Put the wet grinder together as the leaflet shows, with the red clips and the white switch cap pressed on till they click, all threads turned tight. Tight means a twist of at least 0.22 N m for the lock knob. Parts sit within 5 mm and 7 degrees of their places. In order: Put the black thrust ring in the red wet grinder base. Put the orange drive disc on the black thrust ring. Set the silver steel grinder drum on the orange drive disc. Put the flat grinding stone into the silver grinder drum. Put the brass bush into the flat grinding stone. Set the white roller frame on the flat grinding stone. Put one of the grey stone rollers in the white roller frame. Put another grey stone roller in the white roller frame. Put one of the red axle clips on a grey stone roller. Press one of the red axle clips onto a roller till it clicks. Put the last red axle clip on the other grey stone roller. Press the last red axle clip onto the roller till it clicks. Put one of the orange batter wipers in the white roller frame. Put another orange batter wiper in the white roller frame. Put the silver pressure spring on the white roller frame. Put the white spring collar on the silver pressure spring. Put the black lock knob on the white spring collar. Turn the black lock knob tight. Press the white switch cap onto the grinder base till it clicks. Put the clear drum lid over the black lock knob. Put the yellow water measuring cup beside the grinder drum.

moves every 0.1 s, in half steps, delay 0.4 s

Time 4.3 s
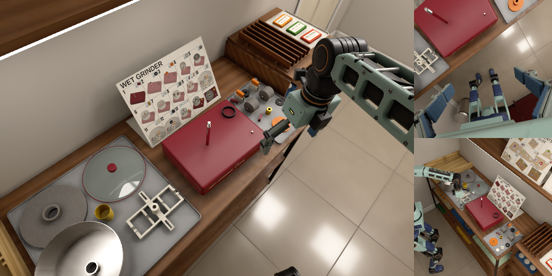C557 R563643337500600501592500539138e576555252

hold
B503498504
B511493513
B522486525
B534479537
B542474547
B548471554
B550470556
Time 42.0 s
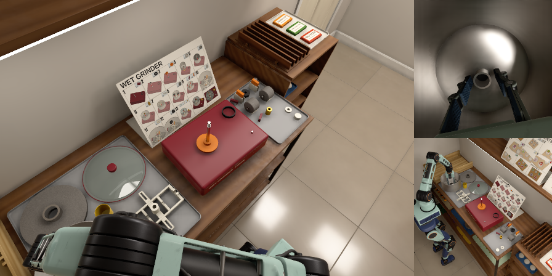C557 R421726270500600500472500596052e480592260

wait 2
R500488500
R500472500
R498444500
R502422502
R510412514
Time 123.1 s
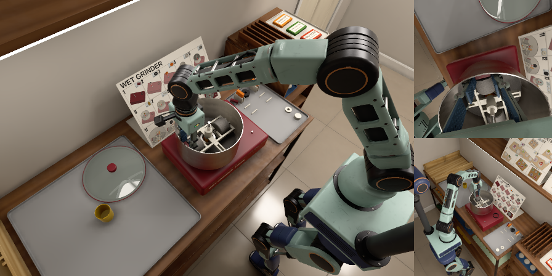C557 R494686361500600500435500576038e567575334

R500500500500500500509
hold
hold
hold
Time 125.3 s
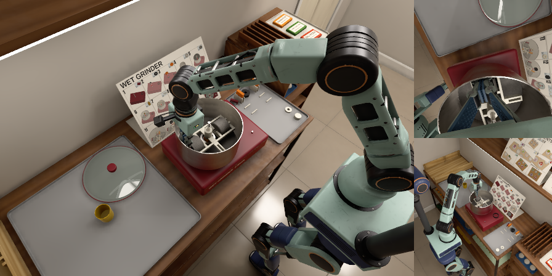C557 R493687360497600498435500576000e567575335

hold
hold
R502508498
R500488498
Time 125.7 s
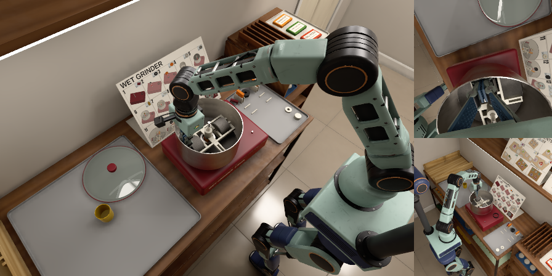C557 R493687360497600498436499577000e566575335

R500446500
R502406502500502500507
R510404516500508500500
R520428533500518500511
R534458563500538500500
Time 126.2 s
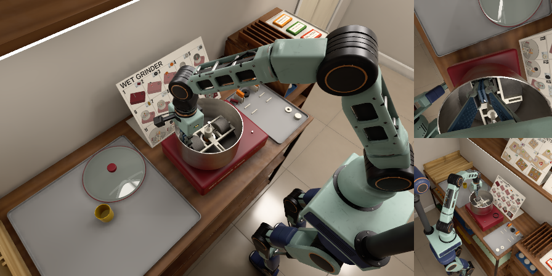C557 R493685360498600498435500576000e567575335

R547482583498556498508e515490510
R552496592498568498500
R547500583500572498507
R547502579502576498500
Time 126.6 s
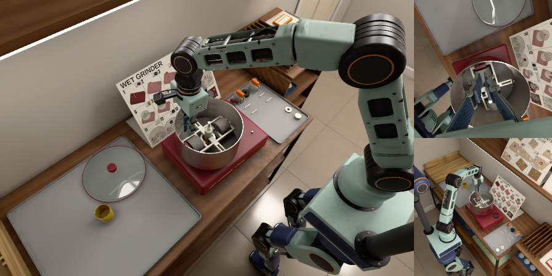C557 R496667365497600499443499582011e574569334

R544500575502574498506
R540500572500572498500
R539502570500574498506
R541508570500576498500
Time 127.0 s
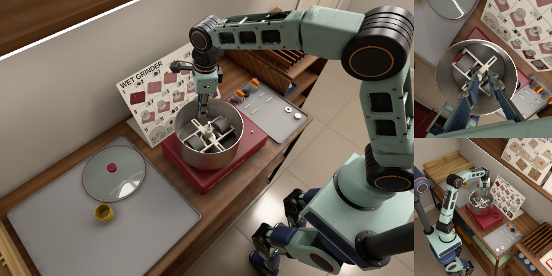C557 R507666384497600499492500600024e577568337

R539512566500574498506
R539520566500574498500
R539530568500574498506
R539544570500574500500e472530526
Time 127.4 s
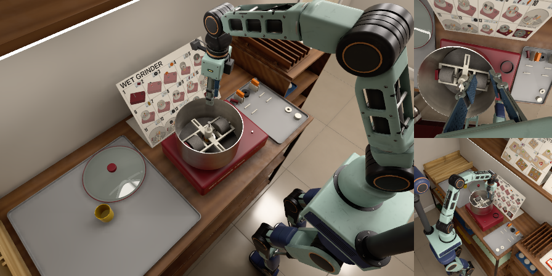C557 R516666399498600501546500589034e577569341

R540558572502574500507e470538530
R542574573502572498500
R546586575500572498500
R544590577500568500500
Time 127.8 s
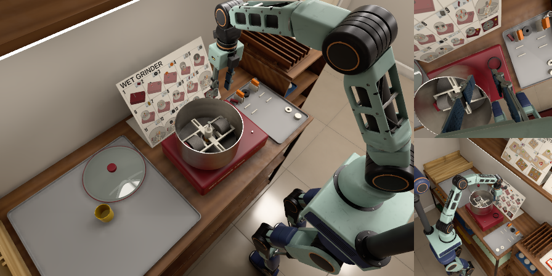C557 R524671414500600500586500551045e574572346

R546592577500564500500
R542588575502554500500
R539580568502544500500
R529560551502530502500
